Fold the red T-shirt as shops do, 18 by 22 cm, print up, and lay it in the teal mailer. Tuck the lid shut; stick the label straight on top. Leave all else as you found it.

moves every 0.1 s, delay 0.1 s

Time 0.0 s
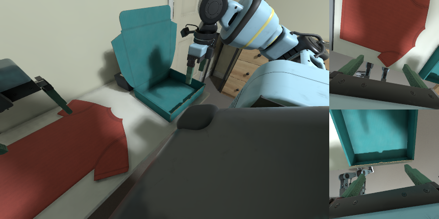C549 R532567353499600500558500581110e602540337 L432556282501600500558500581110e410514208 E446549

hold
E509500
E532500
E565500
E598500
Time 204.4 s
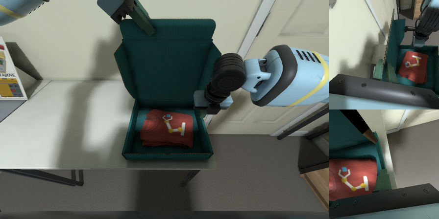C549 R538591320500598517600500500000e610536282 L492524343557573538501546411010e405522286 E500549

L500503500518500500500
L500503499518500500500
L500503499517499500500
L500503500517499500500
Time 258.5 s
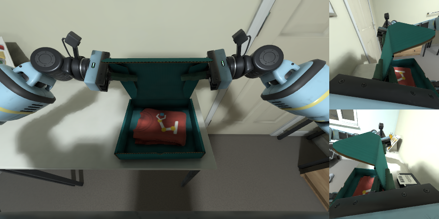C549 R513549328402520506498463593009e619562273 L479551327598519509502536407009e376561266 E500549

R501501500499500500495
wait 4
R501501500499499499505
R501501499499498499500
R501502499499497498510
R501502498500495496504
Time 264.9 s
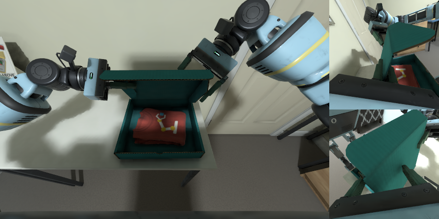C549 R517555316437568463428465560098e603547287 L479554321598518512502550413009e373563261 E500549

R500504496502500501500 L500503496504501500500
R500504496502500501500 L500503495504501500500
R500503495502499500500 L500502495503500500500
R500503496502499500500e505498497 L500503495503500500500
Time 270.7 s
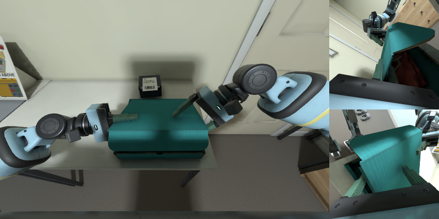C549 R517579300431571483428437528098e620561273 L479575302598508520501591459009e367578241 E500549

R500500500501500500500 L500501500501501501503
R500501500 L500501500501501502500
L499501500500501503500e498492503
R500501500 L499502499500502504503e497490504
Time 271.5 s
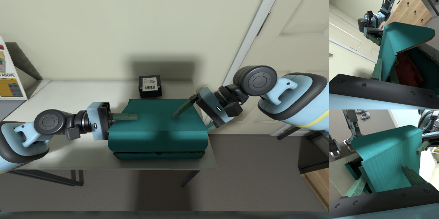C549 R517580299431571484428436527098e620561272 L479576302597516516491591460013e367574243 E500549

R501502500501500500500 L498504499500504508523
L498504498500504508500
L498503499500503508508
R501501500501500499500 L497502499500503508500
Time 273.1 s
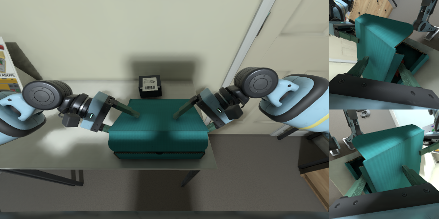C549 R517581299432571485428436526098e621561271 L473581300579561496441574468083e369563256 E500549

L493499500500503508506
L493499500500503507500
L493499501500503506500
L491498501500502504500
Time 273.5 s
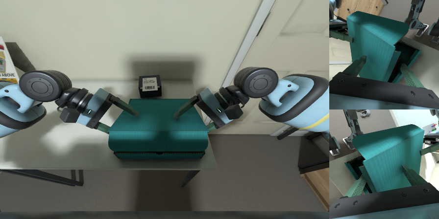C549 R517581299432571485428436526098e621561272 L470581300571570493431566471096e371560259 E500549

L490498500
L488497500
L488498499
L488498499
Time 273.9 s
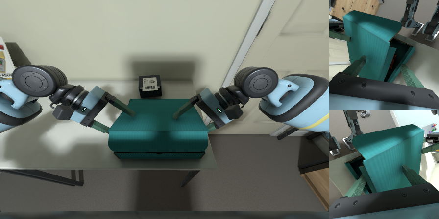C549 R517581299432571485428436526098e621561271 L466580300568573492428564472096e370559258 E500549

L489498500
L491498500
L493499500
L495499500
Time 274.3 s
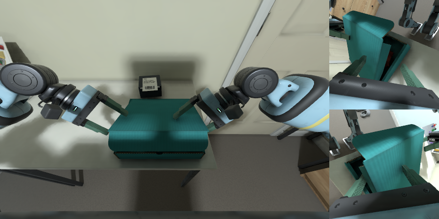C549 R517581299432571485428436526098e621561271 L461579300568573492428564472096e367558255 E500549

L497499500
L498500500
hold
hold
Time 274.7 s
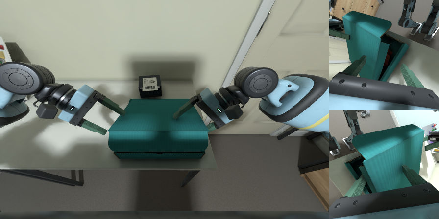C549 R517581299432571485428436526098e621561271 L460579300568573492428564472096e367557254 E500549

hold
L500499500
L500498500499499501497
L500496499499497501500
L500494499499496501500e498492499
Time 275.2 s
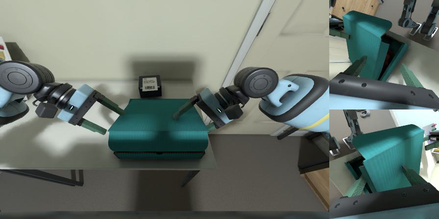C549 R517581299432571485428436526098e621561271 L460578300568573492428563471093e367557254 E500549

L500491499499495502500
L500490498499493503497
L500489498498492504500
L500487497498491504497
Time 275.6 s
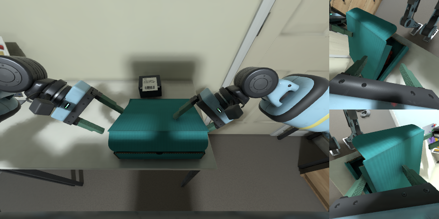C549 R517581299432571485428436526098e621561271 L460575299566575497429560463090e366554253 E500549

L500487496498491505500
L500487496497490505497
L500488496497490504500
L500489495498489504497
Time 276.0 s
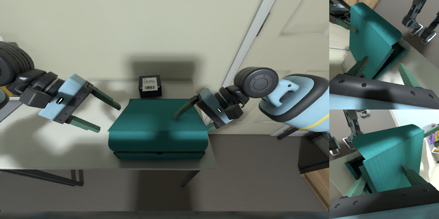C549 R517580299432571485428436526098e621561272 L459569297560580503431553451084e366550255 E500549

L499491495498489505500
L500492495497489505495
L503493494497488506500
L506494494497485507495
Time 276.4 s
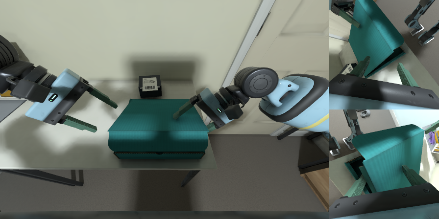C549 R517581299432571485428436526098e621561272 L460565295553584509437546437076e367547256 E500549

L511494494497484507500
L515494493496484507495e517484523
L520494492496484507500
L522494493497484507495
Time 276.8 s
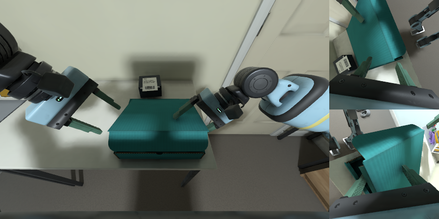C549 R517581299432572485428436526098e621561272 L465562292540590515449536422066e372542264 E500549

L524496493497484508500
L524497493496484507495
L523497493496484507500
L522498494497484507500
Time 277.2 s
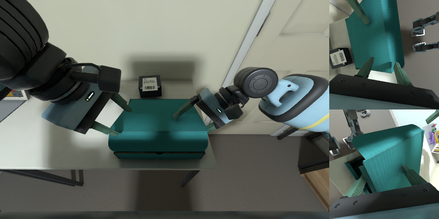C549 R517581299432571485428436526098e620561272 L475561289525595518466526410056e386533277 E500549

L520499495498487506500
L519501496498490504496
L518502496498491503500
L518503497498492503500e524490509
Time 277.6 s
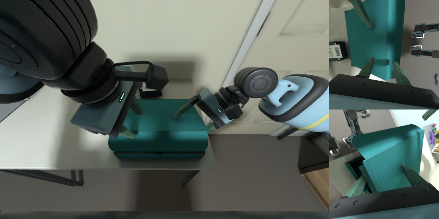C549 R517581299432572485428436526098e620561272 L484561287513597518481520404052e400526285 E500549

L518504497498493503500e526491508
L518506497498494503497e525492507
L517507498499494503500e523496507
L516507498499494503500e524497506
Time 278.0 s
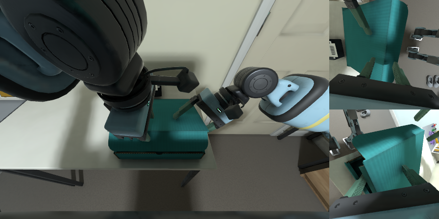C549 R517581299432571485428436526098e621561272 L491563286506598516491517402049e411522289 E500549

L514508499499494502500
L512507499499495502500
L509506499499496502500
L507504500
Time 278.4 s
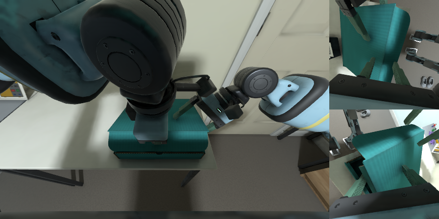C549 R517581299432571485428436526098e621561271 L497566285501599515498515401049e420522291 E500549

L505503501500498500500
L503502500
hold
hold
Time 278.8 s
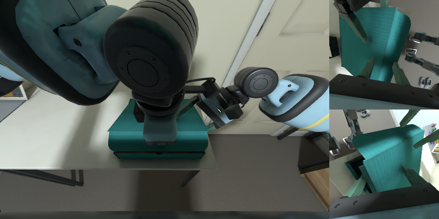C549 R517581299432571485428436526098e621561271 L499567285500599515501515401049e424522292 E500549

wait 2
L500501500
hold
L500501499500500501500
L500502499
L500502499
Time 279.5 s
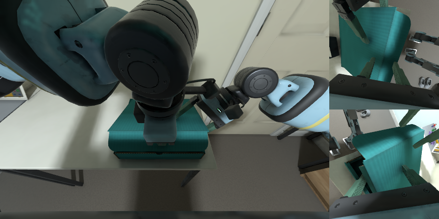C549 R517581299432571485428436526098e621561271 L499568285500599515501515401049e424522292 E500549

L500503499
L500503499
L500503499
L500503498
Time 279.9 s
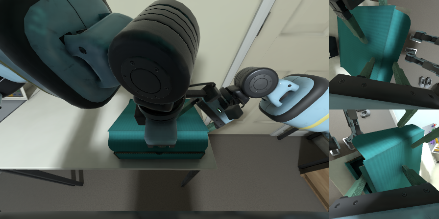C549 R517581299432571485428436526098e621561271 L499569284499599515501515401049e424523292 E500549

L500503498
L500502499
L499502500
hold
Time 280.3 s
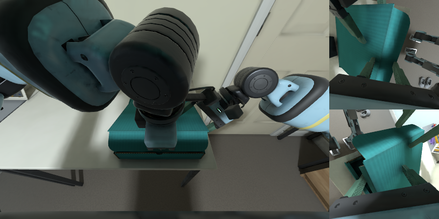C549 R517581299432571485428436526098e621561271 L499570284499599515501515401049e424523292 E500549

R503500500
R506499499
R508499499
R509499500
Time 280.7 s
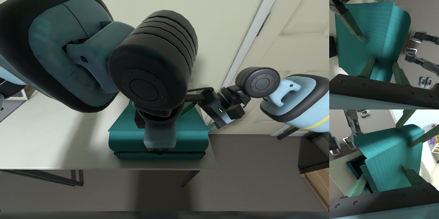C549 R519580299432571485428436526098e621561271 L499570284499599515501515401049e424523292 E500549

R510498501
R511497501
R512496501 L501500500501500500500
R513496502 L501501499
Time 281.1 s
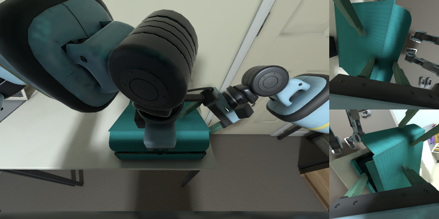C549 R523579299432572485428436526098e624560268 L499570284500599515501515401049e424523292 E500549

R513495502e508493493 L500502499501500500500
R513494502 L500502499
R512493502 L500503499501500500500
R510493502500499499500 L500504499
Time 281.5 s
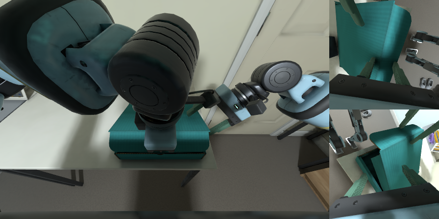C549 R529577300432572486428436526098e627558265 L499571284500599517501517401050e424523292 E500549

R509493504501499497500 L500503499501500500500
R508493507502498494497 L500503499501500500500
R507493511502498493500 L500504499502500500500
R506493514502498493500 L500504499502500500500
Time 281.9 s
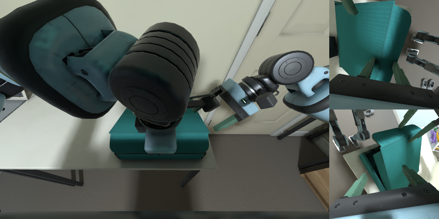C549 R533574302435575486424439524095e627556266 L499572283499598518501518402049e425523293 E500549

R506493517502498493500 L500504498502500500500
R506492520503498493500 L500504498
R504492521503498493500 L500505499501500500500
R503494520502498493500 L500505499502500500500
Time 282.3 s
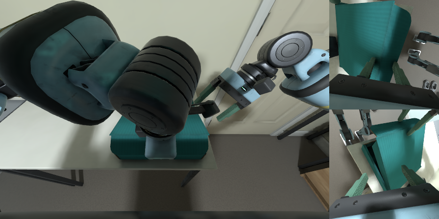C549 R536571309444582486418447519095e623552271 L499574282500598521501521402049e425524293 E500549

R502497513501499495500
hold
hold
R500500500
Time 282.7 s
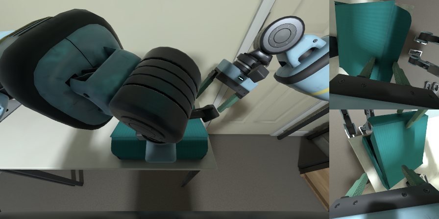C549 R536569315450586487414452517095e619550275 L499575282500597523501523403049e426524293 E500549

R500500502
R501498509501499497500 L500502499501500500500
R501497517502499494500e488490511 L500503499
R499498521503499493500e485488513 L500504499501500500500
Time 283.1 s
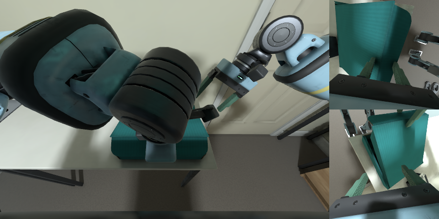C549 R537569317451587487413453516095e618549277 L499575282500597524501524403050e425524293 E500549

R497500521503498492497 L500504499502500500500
R493503521503497491500 L500504499
R488504522503498491500 L500504499501500500500
R484505522503498492500 L500504499501500500500
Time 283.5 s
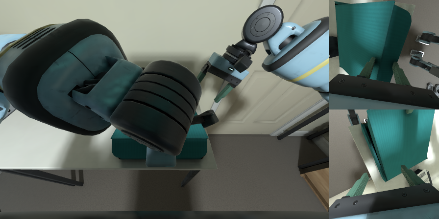C549 R535569326462592490408463512092e609545283 L499577282500597526501526403049e426524293 E500549

R482506522503498492500 L500504499501500500500
R479507522503498491500 L500503499501500500500
R477507522503498491500 L500503499501500500500
R477508520504497492500 L499503499501500500500
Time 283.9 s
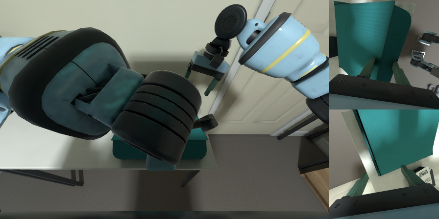C549 R527571336475596492403475507092e595542290 L499579281499596528501528404049e427525293 E500549

R478509519504497492500 L499503499501500500500
R480508516503498491500 L500501500501500500500
R481508514503498492500e468491506 L500501500501500500500
R483510512503498494500
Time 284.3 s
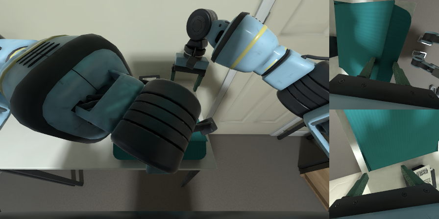C549 R518575344488599496401488503092e579539295 L499580281499596529501529404049e427525293 E500549

R485511510502499496500
R486513509501500497500
R486514508501499497500
R488515506502499497500
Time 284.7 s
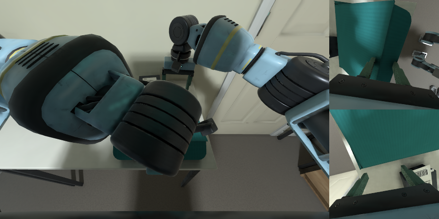C549 R511580348495600498400495501092e568538296 L499579281499595530501530405049e427525293 E500549

R491515505502499497500
R494515503
R496515501500500499500
R499515500500500499500
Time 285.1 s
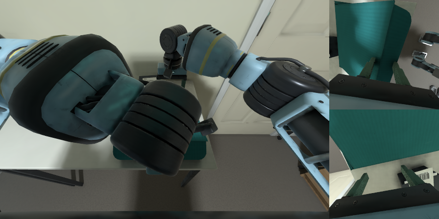C549 R507586351499600500400499499092e562540297 L499579281499595530501530405049e427525293 E500549

R499513499
R499512499
R499512499
R500511498
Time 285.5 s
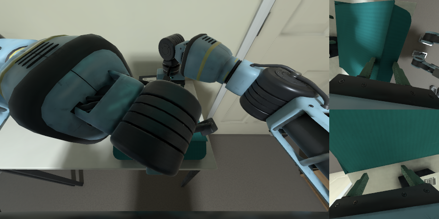C549 R506592350500600500400500499092e561544297 L499579281499595530501530405049e427525293 E500549

R500509498
R500508498
R500507498
R501506499
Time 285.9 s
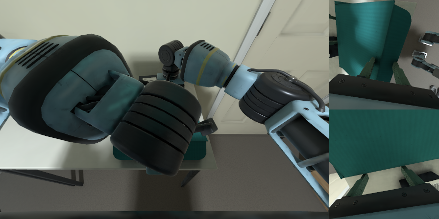C549 R506596350500600500400500499092e562546297 L499579281499595530501530405049e427525293 E500549

R501504499
R500503499
hold
hold
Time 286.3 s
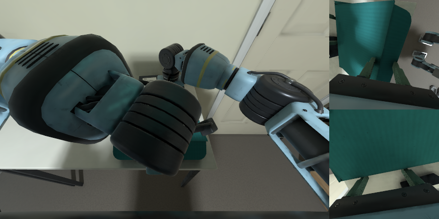C549 R506598349500600500400500499092e563547297 L499579281499595530501530405049e427525293 E500549

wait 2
L500500501
hold
L500500501
L500501502
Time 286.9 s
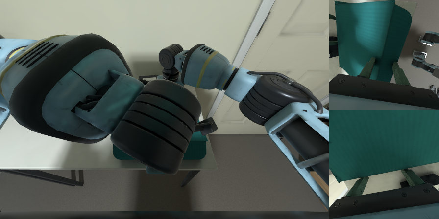C549 R506598349500600500400500499092e562547296 L499579281499595530501530405049e427525293 E500549

L500501503
L500501503
L500501504
L500502504500500500504
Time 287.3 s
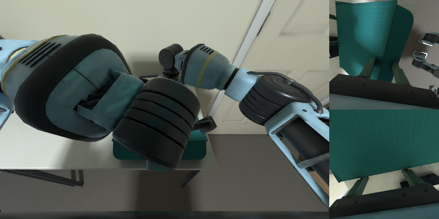C549 R506598349500600500400500499092e562547296 L499580282500595530501530405050e427525293 E500549

L500502504
L500501504500500500503
L500501505
L500501506
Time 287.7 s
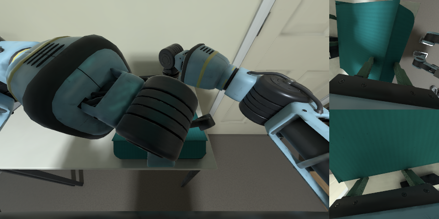C549 R506598349500600500400500499092e562547297 L499580284500596529501529404057e426526293 E500549

L500502506
L500502507501500500505
L500502507
L500501506
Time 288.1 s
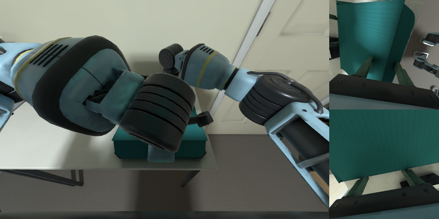C549 R506598349500600500400500499092e562547297 L499581286500596530501530404062e425527293 E500549

L500501507
L500502507501500500503
L500502507e499497499
L500501506
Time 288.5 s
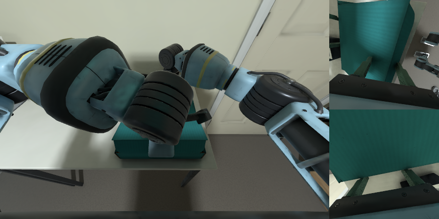C549 R506598349500600501400500499092e563547297 L499581288500596530500530404066e425527293 E500549

L500501506
R500501499 L500501506
L500501507
L500501506
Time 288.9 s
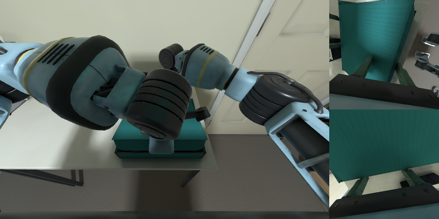C549 R506598349500600501400500499092e563547297 L499582290500596529500529404067e424527293 E500549

L500501506
hold
L500500505
hold
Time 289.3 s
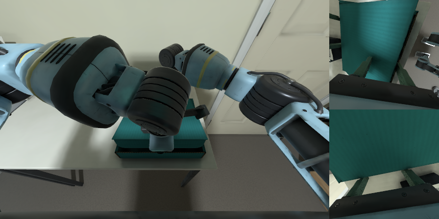C549 R506598350500600501400500500092e563547297 L499582291500596529500529404067e424527293 E500549

hold
L500501503
hold
hold
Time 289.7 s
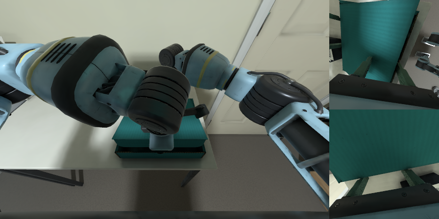C549 R506598350500600501400500500092e563547297 L499582292500596529501529404067e424527293 E500549

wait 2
L500501502
L500503502502500500500
L500504502503500500500
L500505502504500500500
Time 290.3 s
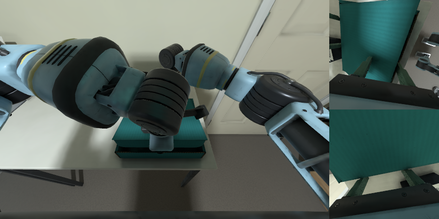C549 R506598350500600501400500500092e563547297 L499583292500595530500530405067e424527293 E500549

L500505502504500500500
L500505501504500500500
L500506501504500500500
L500506501504499500500
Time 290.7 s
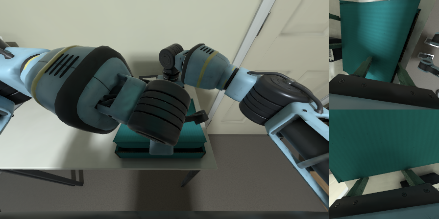C549 R506598350500600501400500500092e563547297 L499585291500594534500534406066e424528293 E500549

L500505502504499500500
L500505502504500500500
L500505502504500500500
L500505502503500500500
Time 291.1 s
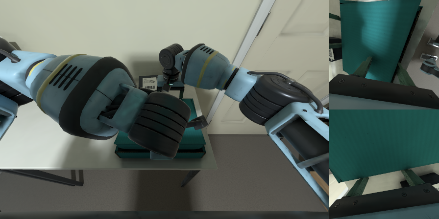C549 R506598350500600501400500500092e563547297 L499587291499593538501538407066e425529294 E500549

L500503502
L500502502502500500500
hold
hold
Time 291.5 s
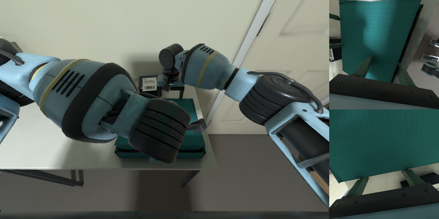C549 R506598350500600501400500500092e563547297 L499588291500592539500539408066e426529294 E500549

hold
L500500502501500500503
hold
L500500501499499500500
L500500501498499500500
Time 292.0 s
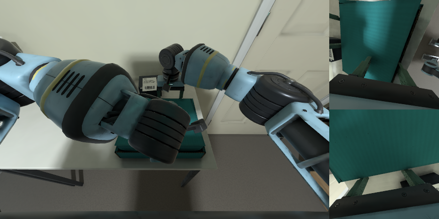C549 R506598350500600501400500500092e563547296 L499588291500592539500539408070e426529294 E500549

L501500500497500500500
L501501500496500500500
L500501499495500499504
L500501499494500499500
